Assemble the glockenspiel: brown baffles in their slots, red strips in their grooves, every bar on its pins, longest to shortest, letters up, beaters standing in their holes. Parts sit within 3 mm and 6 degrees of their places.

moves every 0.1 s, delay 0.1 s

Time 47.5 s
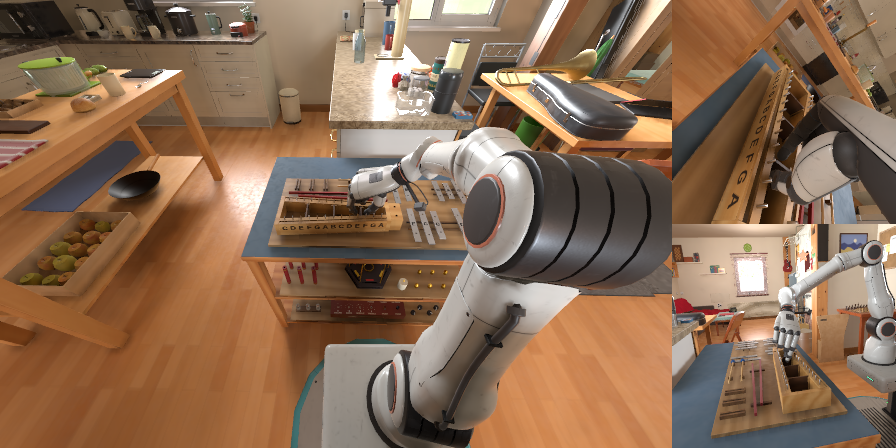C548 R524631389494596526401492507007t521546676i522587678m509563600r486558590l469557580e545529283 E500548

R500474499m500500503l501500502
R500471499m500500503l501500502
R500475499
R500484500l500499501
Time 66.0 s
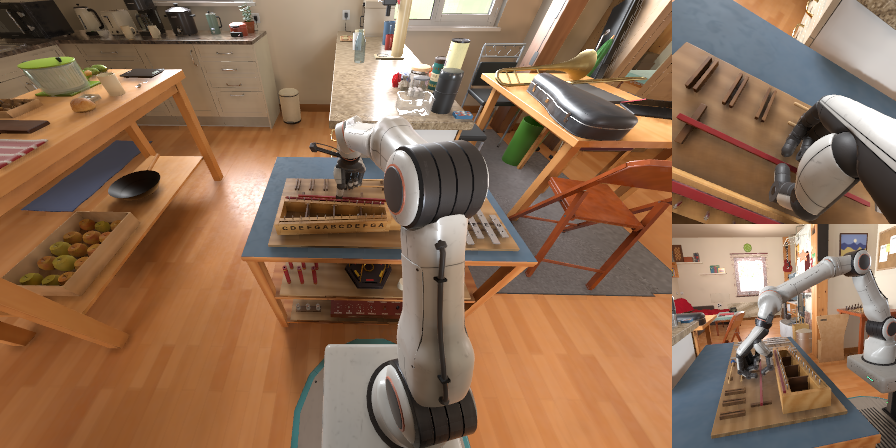C548 R506641420489596473515528595003t524549655i526584657m509562606r486557594l469556585e532540308 E500548

R500504499
R501503499
R501503499
hold
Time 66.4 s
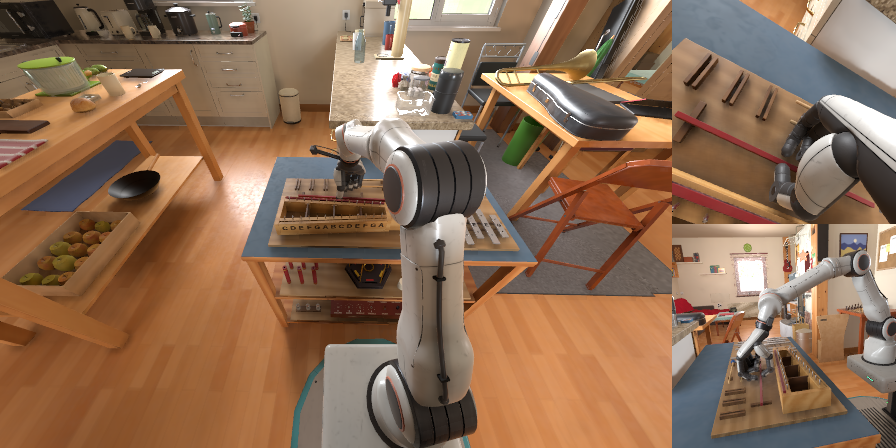C548 R506644420489596473515528595003t524549655i526584657m509562606r486557594l469556585e532540308 E500548

hold
hold
Rt500506500i500495500
hold
Ri500495500
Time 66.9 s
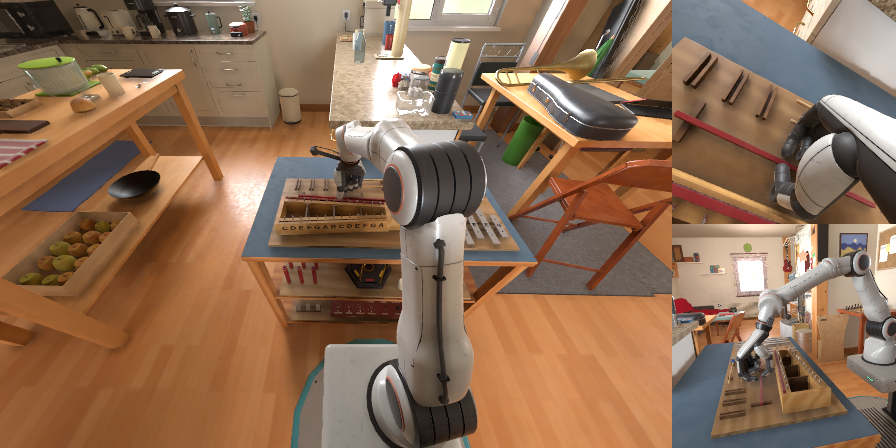C548 R506644420489596473515528595001t524550655i525583657m509562606r486557594l469556585e532540308 E500548

Rt500498500i500495500
Rt500499500i500499500
Rt501502498i501498498m500500499r500500499l501500499
Rt501504498i501498497m500500496r500501496l501500497
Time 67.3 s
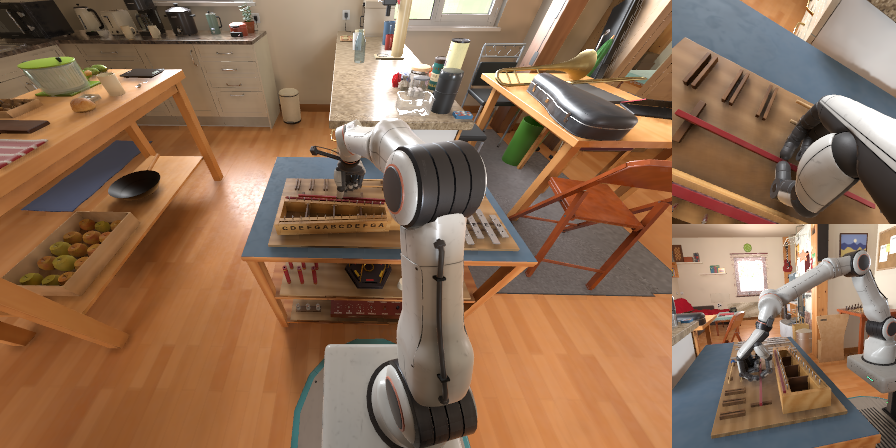C548 R506644420489596473515528595000t524552655i526579657m509562606r486557594l469556585e532540308 E500548

Rt501504498i501496498m500499495r500500496l501500496
Rt500503499m500500495r500500496
Rm500500496r500501496l500501497
Rt500504499m500500496l500501497
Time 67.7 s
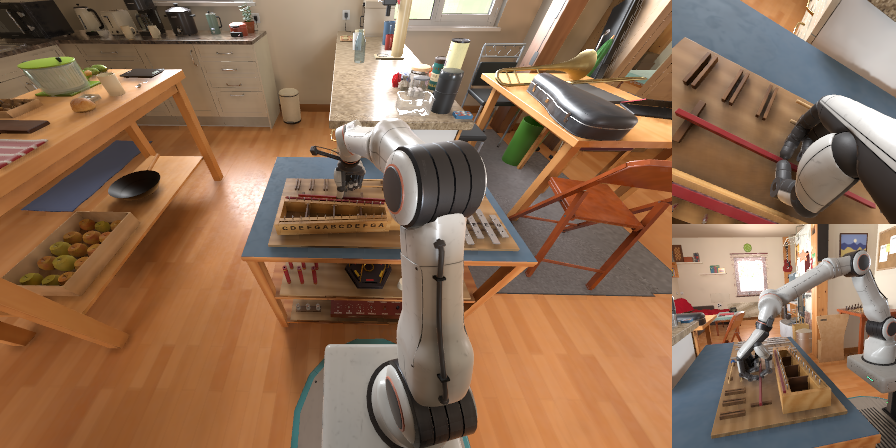C548 R506644420489596473515528595000t525554654i527578656m509561601r486557590l470556581e532540308 E500548

Ri500496498m500500496r500501496l500501497
Rm500500496r499501497l500501497
R500498499
R500494499m500501497r499501497l500501498
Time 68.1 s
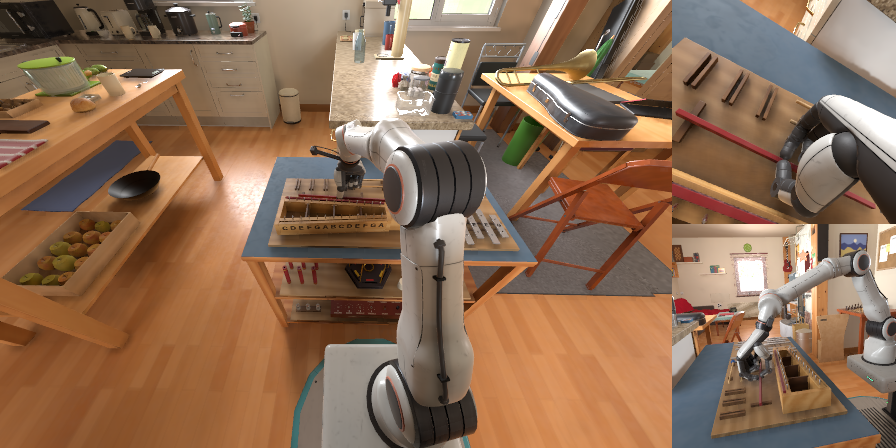C548 R506644420489596473515528595000t524554654i526578657m509562595r486558585l469557577e532540308 E500548

R500488498
R500482496
R499476491501499500500
R498470486t501504499i501495498m500501499r500501499l501500499
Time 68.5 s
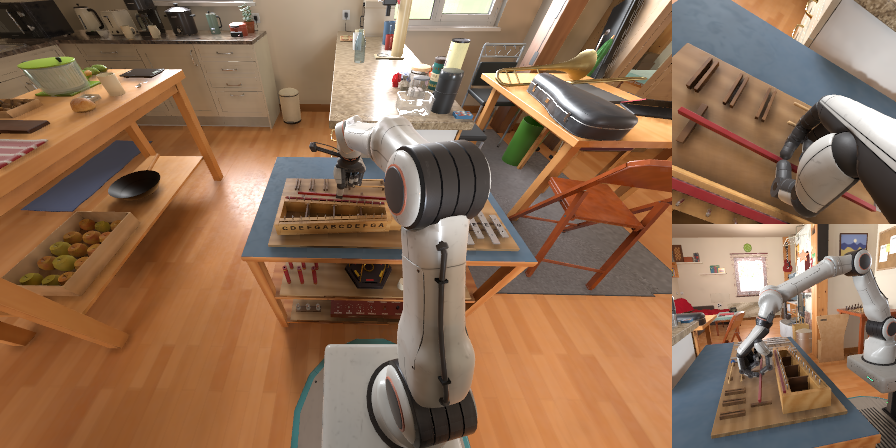C548 R506640419489596474515528595000t524554654i526578657m509563593r485559582l469558575e532539306 E500548

R496466479502498500500
R495465471503497499500
R493470462504497499500t500506498i501494497m500500499r500501499
R491482455504496500500i501493496m500500498r500501498l500501499
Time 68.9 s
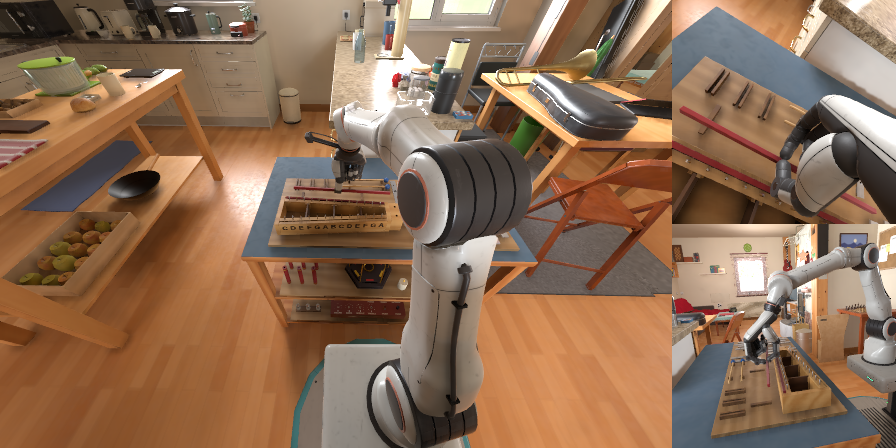C548 R504626410490597477512524596000t525554654i526578657m509563592r486560582l469558574e533533294 E500548

R491494452504496500500
R491501452504496500500
R493504457503496500500
R494505463502497500500
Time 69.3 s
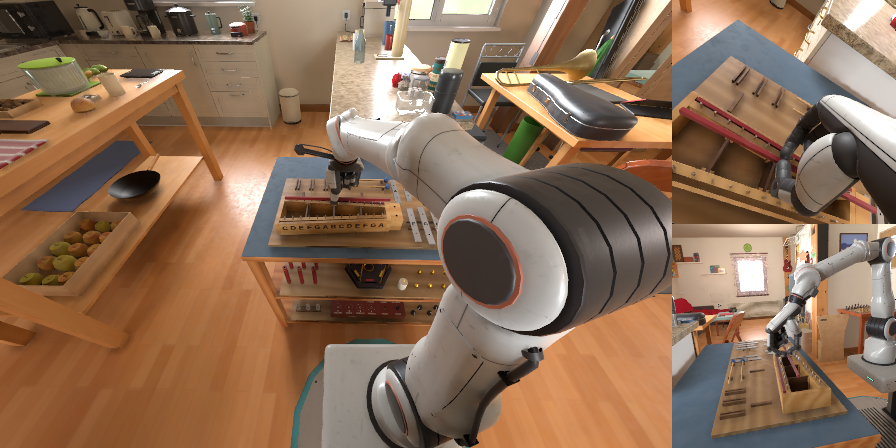C549 R497627391492599485508516598000t524555655i526578657m509563590r486560580l469559573e534532272 E500548

R495505474501498501500
R497505484
R499505492499499500500
hold
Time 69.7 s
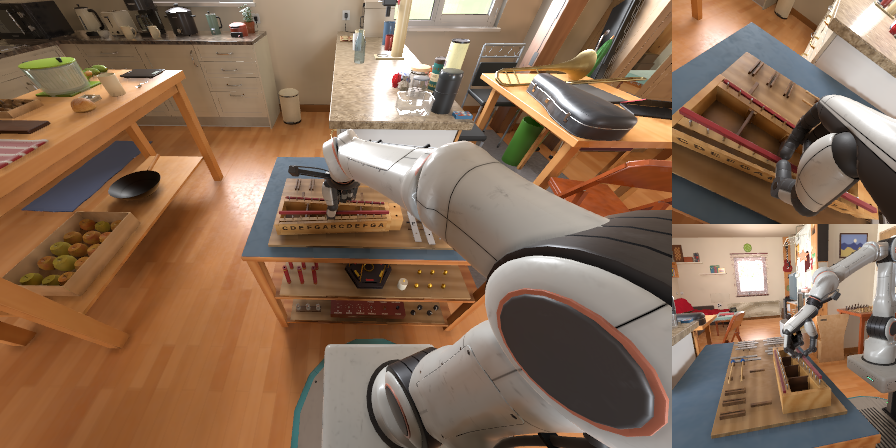C549 R495630379492599488504512599000t524555655i526578657m509563590r486560580l469559573e538531261 E500548

hold
hold
hold
hold
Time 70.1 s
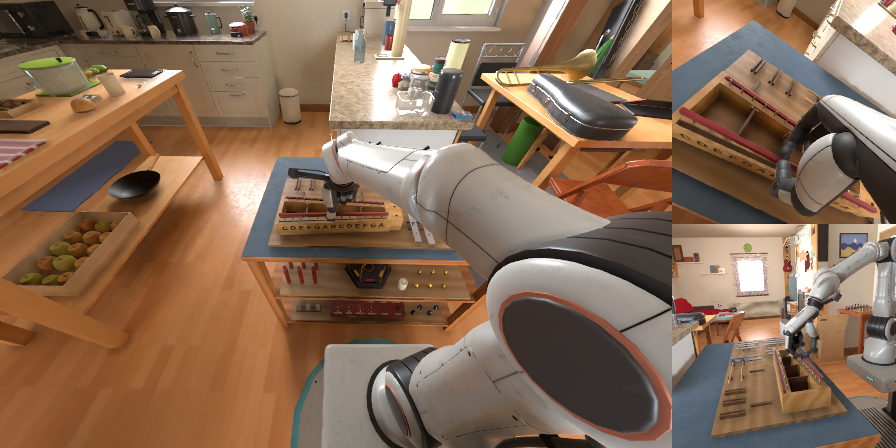C549 R495630378492599487504513599000t524555655i526578657m509563590r486560580l469559573e538531261 E500548

hold
R501500500
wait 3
R500500499502499500500
R500501499503498499500
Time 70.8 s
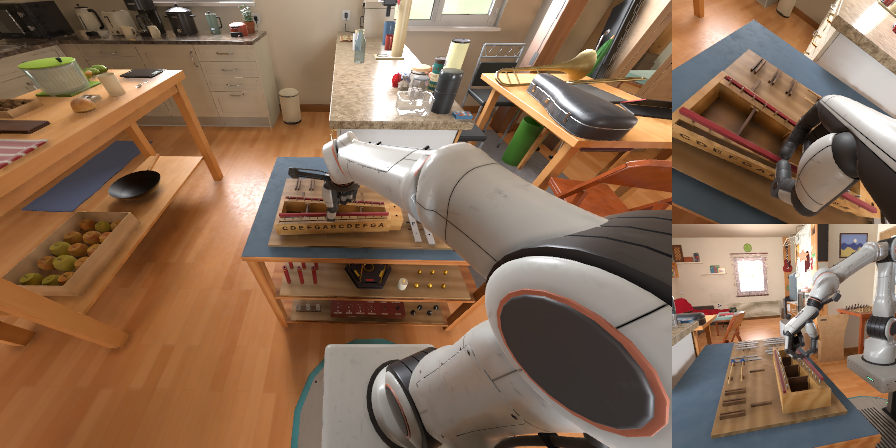C549 R495631379492599487504513599000t524555655i526578657m509563590r486560580l469559573e537531261 E500548

R500502498504497499500
R501503498504496499500
R501503499503497499500
R501504500502499500500
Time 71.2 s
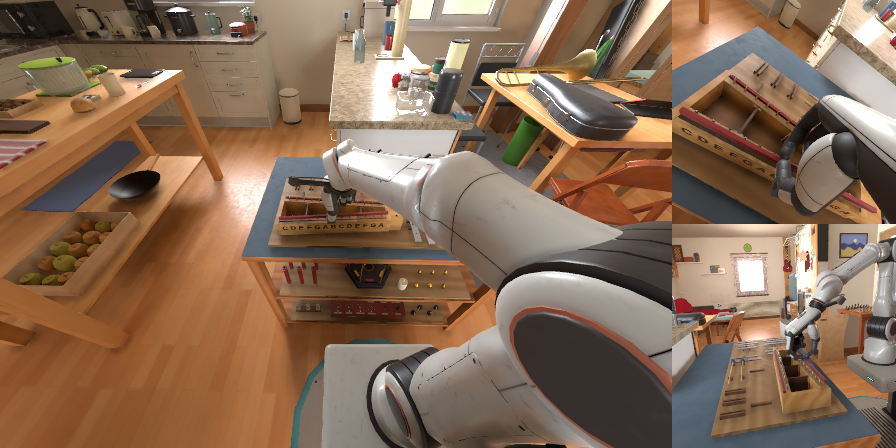C549 R495632378494600493499507600000t524555655i526578657m509563590r486560580l469559573e538531259 E500548

R501505499
R501504499
R500503500
R500503500
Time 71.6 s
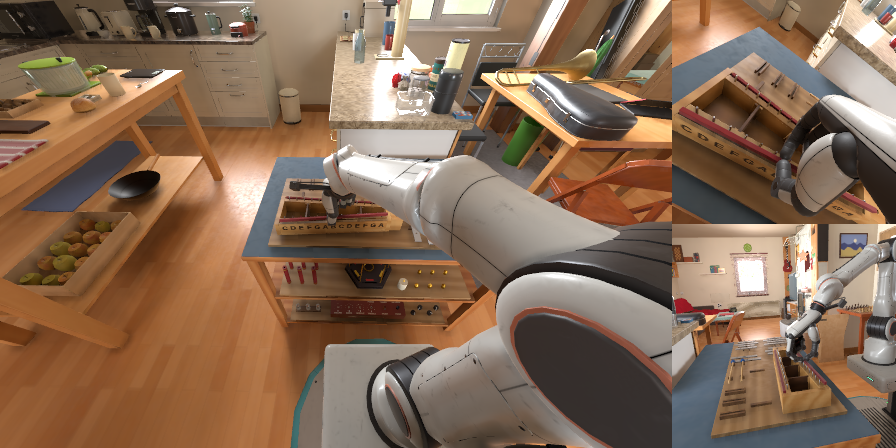C549 R495634378494600494499506600000t524555655i526578657m509563590r486560580l469559573e538531259 E500548

R501502499
R501501499500501500500
R501501500
R500501500500501500500
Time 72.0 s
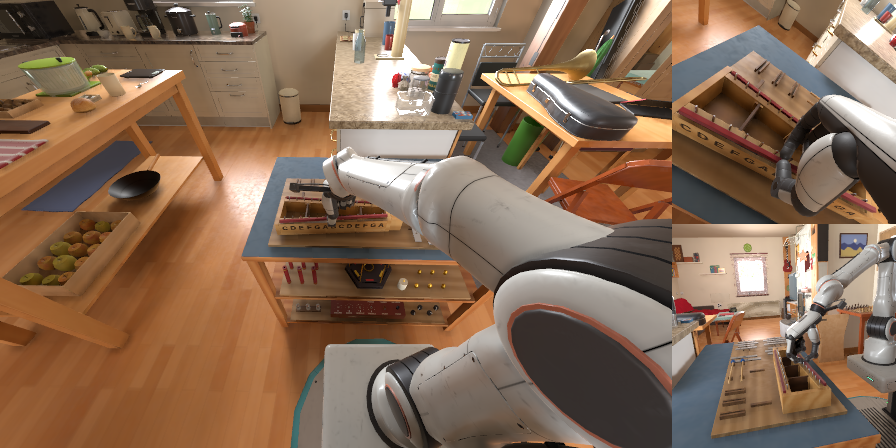C549 R495635378494600493499506600000t524555655i526578657m509563590r486560580l469559573e538531259 E500548

R501501500
R501501499
R501501499
R500501499500500501500
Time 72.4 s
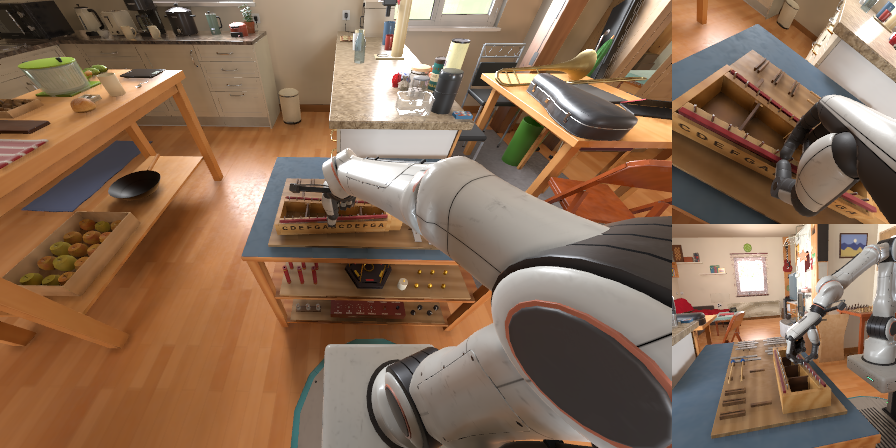C549 R495636378494600493500507600000t524555655i526578657m509563590r486560580l469559573e538531260 E500548

R500502500500499501500
R501502500500499501500
R501501500500500502500
R501501499
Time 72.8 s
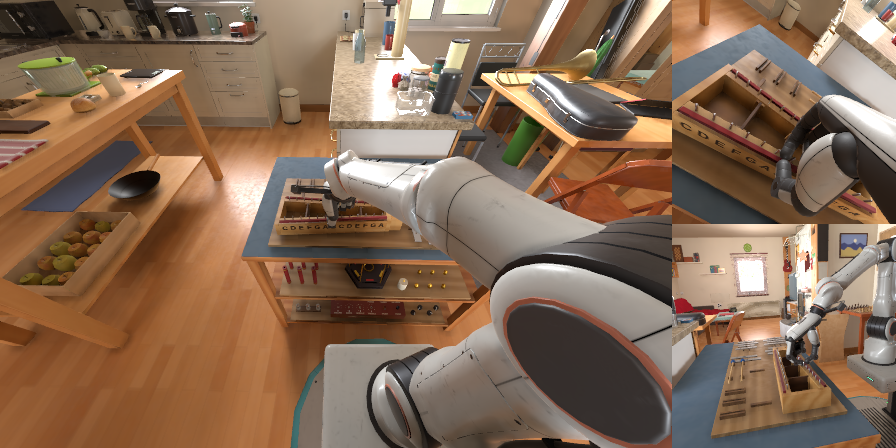C549 R495637378493600493499507600000t524555655i526578657m509563590r486560580l469559573e538531260 E500548

R501501499
R501502500500500501500
R501502500
R501499499500500500500
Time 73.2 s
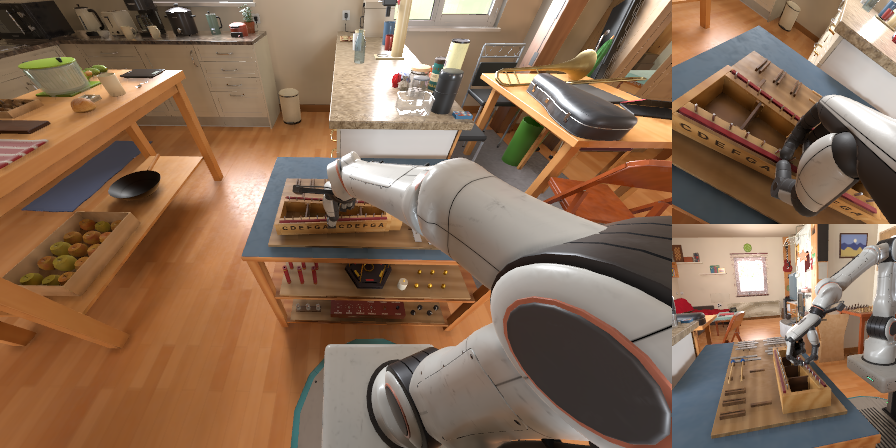C549 R495637379491599494499506600000t524554655i526578656m509563590r486560580l469559573e538531260 E500548

hold
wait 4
Rt501504498i501495498r500501499l500500499
Rt500501499i500499499r500500499l500500499
Rt500499500i500501500r500499500l500500501
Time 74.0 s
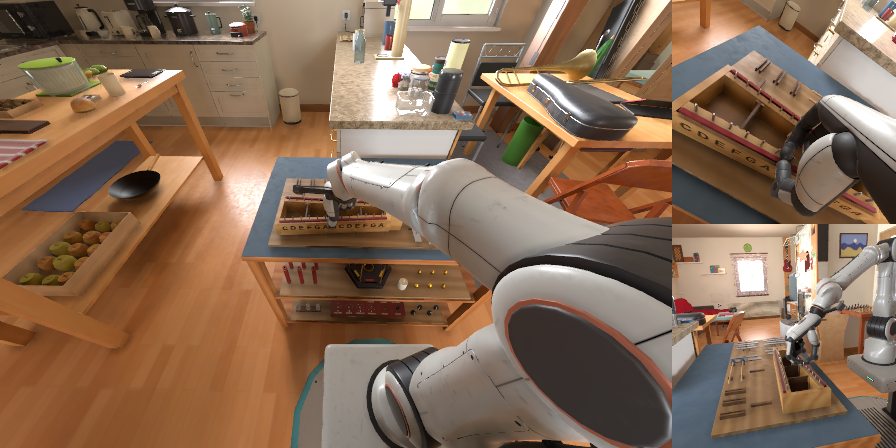C549 R495637378491599494499506600000t524554655i526578657m509563590r486560580l469559573e538531260 E500548

Rt500498500i500502500r500500501l500500501
Rt500497500i500503500
Rt500497500
Rt500494500i499506500m500499503r500499502l501499502
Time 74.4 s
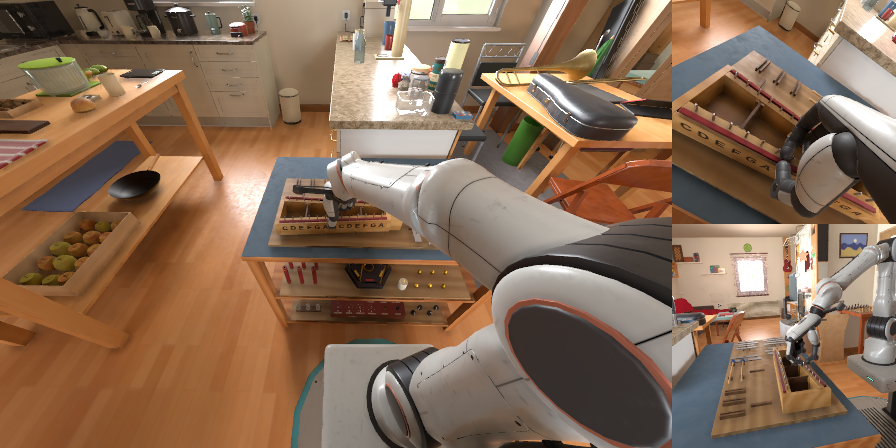C549 R495637378491599493499506600000t524553655i526580656m509563590r486560581l468559573e538531260 E500548

Rt500493500i498508500m500499508r500498506l501498505
Ri499507500m500499508l502497507
Ri499505500m499500509l501498506
Rm500500503r500500503l500500504
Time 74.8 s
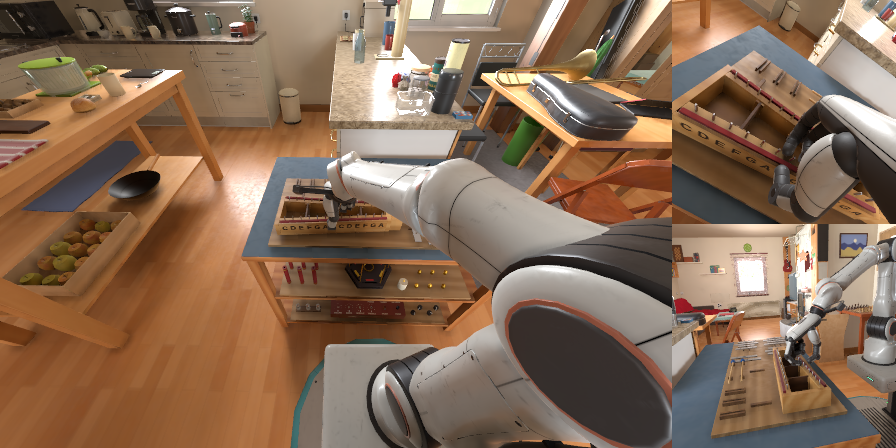C549 R495637378491599494499506600008t524546655i525587656m509562597r486558586l469557578e538531260 E500548

Rm500500503r500500503l500500502
Rm500500503l501500502
Ri500501501r500500503
R500499500i500500501m500500503r500500503l501500502
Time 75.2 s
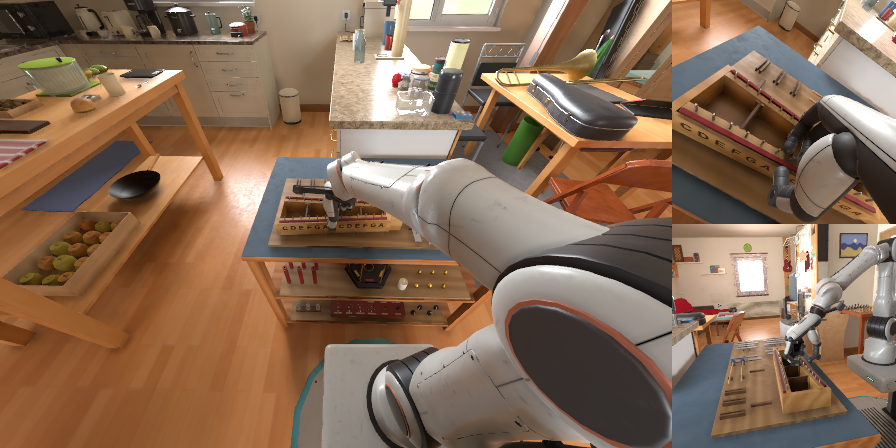C549 R495637378491599494499506600010t524544655i525590656m509562602r486558589l469556582e538531260 E500548

R500496500m500500503l500499502
R501492500r500499502
R501488500i500499500
R500487500r500499501l501500500
